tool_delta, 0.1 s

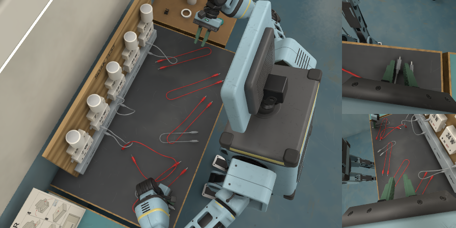R 143 1164 801, -28 78 -56, -89 0 45, 24. L 9 1430 117, 42 87 -25, -51 0 -86, 24. Base. Camera 1446, 1 93 36, 100 -1 0

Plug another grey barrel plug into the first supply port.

R500500500 L499500502500500500500 B500500500
